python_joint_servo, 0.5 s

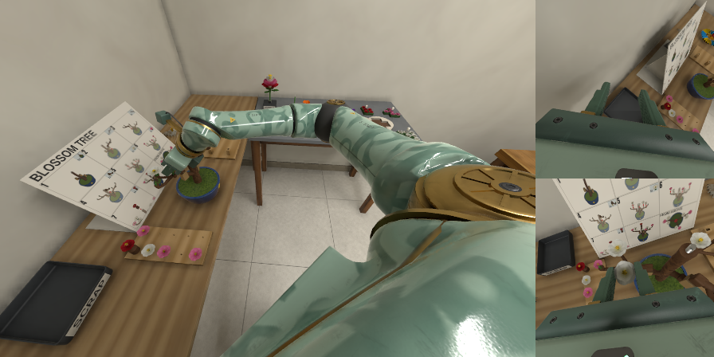R joints 83 37 -81 100 -139 59 14, 610 -73 224, 55 45 -70, 63 -77 0, 32. L joints 62 77 -39 107 -123 70 -6, 570 406 338, 71 -19 -67, -25 -97 0, 50. Torso joints 298. Base. Head -40 48. Camera 142 -51 591, 51 -43 -75, -64 -77 0
right.servo_j([1.451, 0.648, -1.409, 1.743, -2.418, 1.030, 0.240])
right.gripper.move(0.032)
left.servo_j([1.078, 1.341, -0.683, 1.872, -2.140, 1.220, -0.112])
left.gripper.move(0.050)
torso.move(0.298)
base.move(0.000, 0.000, 0.000)
head.move(-0.699, 0.842)

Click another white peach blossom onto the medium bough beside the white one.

right.servo_j([1.422, 0.633, -1.414, 1.716, -2.435, 1.002, 0.243])
right.gripper.move(0.031)
left.servo_j([1.078, 1.341, -0.683, 1.871, -2.139, 1.220, -0.112])
